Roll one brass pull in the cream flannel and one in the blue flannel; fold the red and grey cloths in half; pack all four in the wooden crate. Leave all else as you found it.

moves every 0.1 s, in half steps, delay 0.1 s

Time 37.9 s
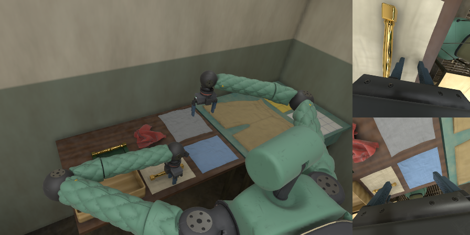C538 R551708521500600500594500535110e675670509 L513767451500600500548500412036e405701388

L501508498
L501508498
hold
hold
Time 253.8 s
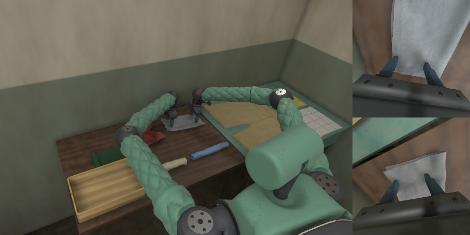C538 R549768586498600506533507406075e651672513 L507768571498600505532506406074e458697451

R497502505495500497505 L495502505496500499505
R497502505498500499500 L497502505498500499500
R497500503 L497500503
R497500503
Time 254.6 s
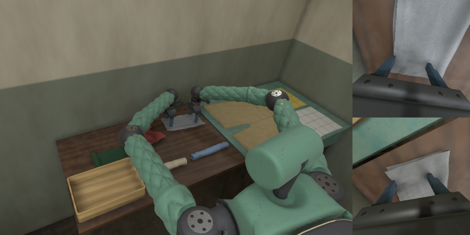C538 R548768588499600502533502406081e646673513 L506768573499600500532501405075e462697453

R501446489500500500479 L501448489500500500485e513482509
R505434480 L505432480e503478503
R512432472498500499500 L512434472e501480504
R509458477 L509456477
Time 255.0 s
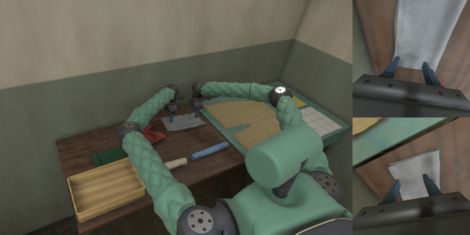C538 R549758585499600502533502406060e649668513 L507758571499600501533501405060e460692452

L502482491498498499500
hold
hold
hold
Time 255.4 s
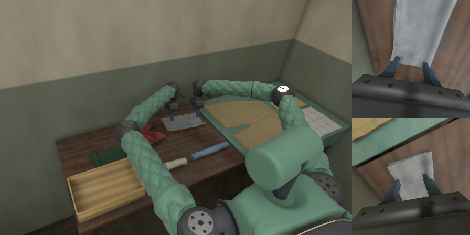C538 R550755584500600500533500406060e651666512 L507755569500600499533499406060e459690452

hold
R501492494 L501492494
R501492494
L499496496
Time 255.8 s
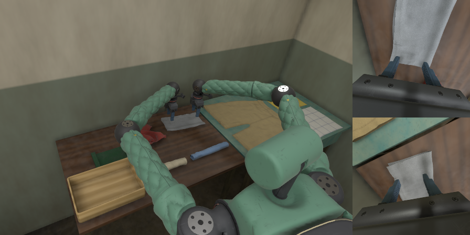C538 R550755583500600501533501406060e651666512 L508754569500600499533500406060e459689452

hold
hold
hold
R485482481500498500500 L484480477500500500495
R469470464500496500496 L468464454500498500490
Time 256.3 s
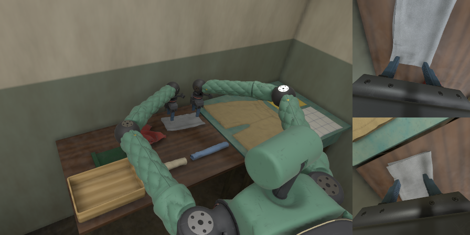C538 R550754583500600500533500406060e652666512 L507755569500600499533499406060e458689451

R455466449500494500500e463494501 L454460439502494500500
R450474446502494500500e457498502 L453470433500494500497
R444484442500494500500e455502501 L447480428500494500500
R439494437500494500500e449508502 L442490422500494500500
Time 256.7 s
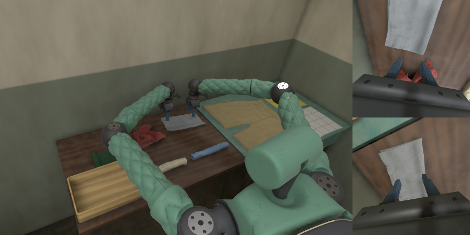C538 R541749574500600501537501407056e649661512 L499748557499600500536500407047e446686443

R431496428500494500500e443508502 L435496413500492500500
R425496422500492500500e438508501 L431494406498492500495
R424496418500492500500e436510499 L428494400498494500500
R427494421500494500500e434508498 L431494404500494498500
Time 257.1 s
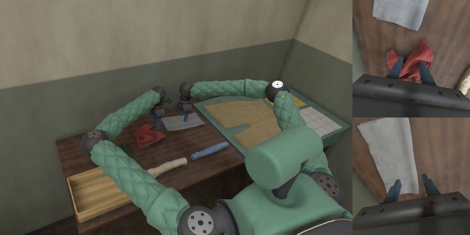C538 R524749557500600501542501409056e639659511 L483747537499600500541501409042e426685423

R433496428500494500500e435510497 L439496410500492498500
R442498438500494500497e439510496 L447498420498494500496
R452500448499494502500 L461500433498496500500
R460504456499496502500 L467506442498496500500
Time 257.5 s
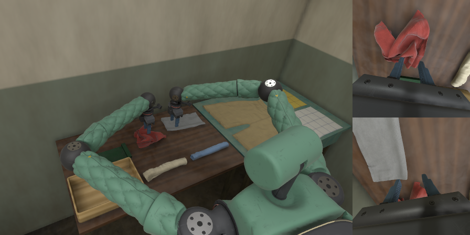C538 R512749545500600501545501411053e631658510 L472747521499600500545500411038e416685410

R466508463500496500500 L473510449
R470510468 L476514452500498500500
R472514472500498500500 L479518458500496500500e485508471
R478514477 L485520465500496500497
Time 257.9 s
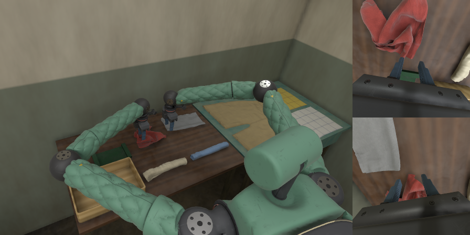C538 R504752537500600501547501412053e623659510 L466751510500600500547500412038e409687397

R490508486500498500500 L493512479
hold
R504498499
hold
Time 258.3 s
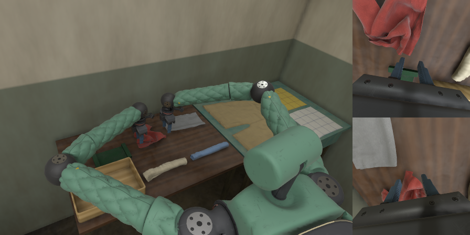C538 R502753536500600501548500412053e622660509 L464753508500600500548500412035e407687395

hold
hold
hold
hold
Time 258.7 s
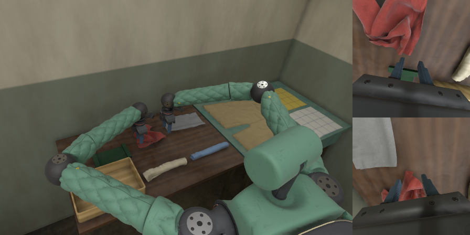C538 R502753536500600501548500412053e622660510 L464753508500600500548500412035e407687395

R504498501 L505498503
R505500503
hold
hold
hold
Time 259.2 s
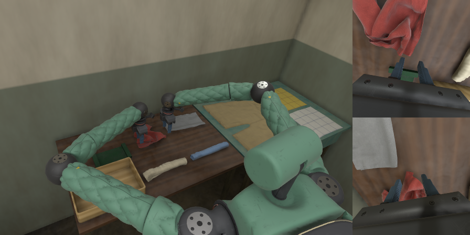C538 R503753536500600501548500412053e622660510 L465753508500600500548500412035e408687395

R496516501 L504522499
R490538502 L506546499500500500497
R490550502 L506558499
R492542502 L504548501
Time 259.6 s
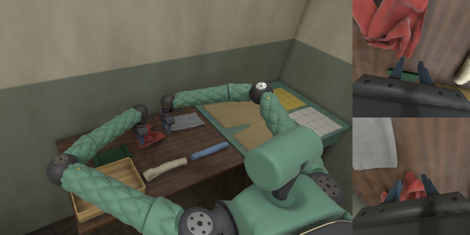C538 R501757536500600501548500412053e620663510 L465758508500600500548500412035e408690396

R496534501500500502500 L504538499
R498528499 L503530497
R500522498 L502520500
R500518498 L502516501
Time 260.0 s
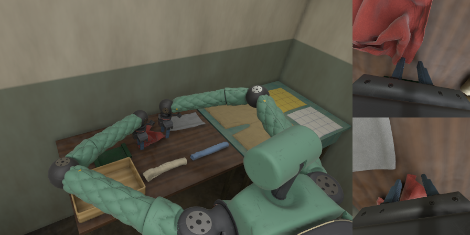C538 R500766537500600501548501412053e617669510 L465767508500600500548500412032e408695396

R501510498
R502502500500500500491 L502502500500500500495
L500500502e508500517
R502496500500500500483e483510498 L499500504500500500490e509502518
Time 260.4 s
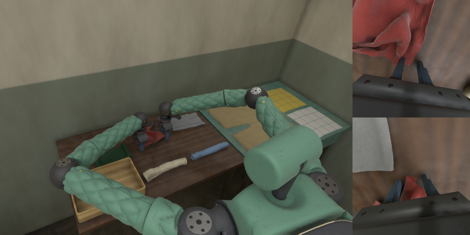C538 R500769537500600501548501412053e617670510 L465769509500600500548500412032e409695397

L499500504
R501496498500500500490 L499500502498500500495
R501498498 L499500502
R502496500500500500490 L499500504500500500493
